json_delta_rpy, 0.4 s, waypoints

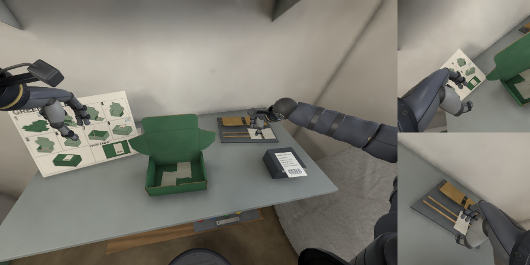R 588 -363 945, 0 0 -100, 99 -12 0, 40, tips 15 19 124, 21 74 125, 4 74 125, -12 75 121, -28 76 110. L 446 249 1175, 0 0 -100, -100 0 0, 40, tips 15 -19 124, 24 -74 125, 6 -74 125, -10 -40 66, -21 -39 60. Base. Camera 131 -13 1427, 70 -11 -71, -16 -99 0

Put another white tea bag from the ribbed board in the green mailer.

{"right": {"position": {"x": 45.5, "y": -39.6, "z": -42.1}, "rotation": {"roll": -0.1, "pitch": -0.7, "yaw": -1.2}, "grip": 0.41, "thumb": {"thumb_x": -0.2, "thumb_y": 0.6, "thumb_z": 0.3}, "middle": {"middle_x": 0.0, "middle_y": 0.1, "middle_z": 0.0}, "little": {"little_x": 0.0, "little_y": 0.2, "little_z": 0.0}}, "left": {"position": {"x": 0.0, "y": 0.2, "z": -0.1}, "grip": 0.42, "thumb": {"thumb_x": -0.2, "thumb_y": 0.0, "thumb_z": 0.0}, "index": {"index_x": 0.0, "index_y": -0.2, "index_z": 0.0}, "middle": {"middle_x": 0.0, "middle_y": 0.6, "middle_z": 0.1}, "little": {"little_x": 0.2, "little_y": 0.0, "little_z": 0.1}}}
